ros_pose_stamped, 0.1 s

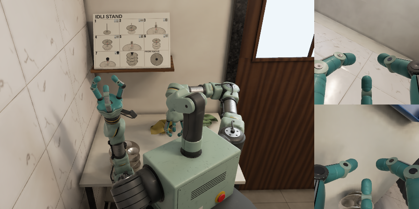R 398 -224 160, -1 0 -100, -84 54 1, 34, tips 0 -25 146, 22 13 146, -21 12 146. L 263 162 610, -26 14 96, 4 -99 15, 40, tips 0 28 146, 24 -14 147, -24 -14 146. Base. Camera -438 430 959, 72 -47 -51, -56 -83 -2
right_pose: {position: {x: 0.3975, y: -0.2245, z: 0.1597}, orientation: {x: 0.478, y: -0.878, z: -0.001, w: 0.005}}
right_gripper: {position: 0.0336}
right_thumb: {thumb_x: 0.0000, thumb_y: -0.0246, thumb_z: 0.1463}
right_index: {index_x: 0.0218, index_y: 0.0128, index_z: 0.1463}
right_middle: {middle_x: -0.0213, middle_y: 0.0121, middle_z: 0.1464}
left_pose: {position: {x: 0.2627, y: 0.1624, z: 0.6096}, orientation: {x: 0.128, y: -0.072, z: -0.989, w: 0.029}}
left_gripper: {position: 0.0398}
left_thumb: {thumb_x: 0.0000, thumb_y: 0.0279, thumb_z: 0.1463}
left_index: {index_x: 0.0242, index_y: -0.0140, index_z: 0.1465}
left_middle: {middle_x: -0.0242, middle_y: -0.0139, middle_z: 0.1464}
base: {forward: 0.0000, left: 0.0000, turn_left: 0.000}

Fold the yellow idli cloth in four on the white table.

right_pose: {position: {x: 0.4514, y: -0.2215, z: 0.1251}, orientation: {x: 0.516, y: -0.857, z: 0.000, w: 0.001}}
right_gripper: {position: 0.0250}
right_thumb: {thumb_x: 0.0000, thumb_y: -0.0206, thumb_z: 0.1453}
right_index: {index_x: 0.0168, index_y: 0.0099, index_z: 0.1443}
right_middle: {middle_x: -0.0153, middle_y: 0.0091, middle_z: 0.1444}
left_pose: {position: {x: 0.2623, y: 0.1624, z: 0.6096}, orientation: {x: 0.129, y: -0.072, z: -0.989, w: 0.029}}
left_gripper: {position: 0.0403}
left_thumb: {thumb_x: 0.0000, thumb_y: 0.0282, thumb_z: 0.1471}
left_index: {index_x: 0.0237, index_y: -0.0139, index_z: 0.1465}
left_middle: {middle_x: -0.0244, middle_y: -0.0141, middle_z: 0.1465}
